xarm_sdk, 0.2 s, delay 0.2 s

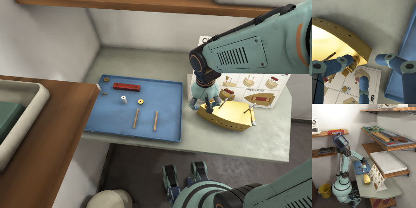R 319 -27 112, 0 -24 -97, 60 77 -20, 45, tips 0 -30 146, 27 16 146, -27 15 147. Base. Head -7 59. Camera 48 202 597, 51 -6 -86, -11 -99 0
arm.set_servo_cartesian([319.3, -27.4, 112.3, -168.6, 8.3, 143.6])
arm.set_gripper_position(271)
arm.move_thumb(0.0, -30.2, 146.4)
arm.move_index(27.1, 15.6, 146.3)
arm.move_middle(-26.5, 15.1, 146.7)
base.move(0.0, 0.0, 0.0)
head.move(-6.5, 58.9)

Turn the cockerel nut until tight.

arm.set_servo_cartesian([320.0, -27.7, 129.1, -168.5, 8.4, 143.7])
arm.set_gripper_position(262)
arm.move_thumb(0.0, -27.1, 145.6)
arm.move_index(27.2, 15.6, 146.2)
arm.move_middle(-26.5, 14.5, 146.2)
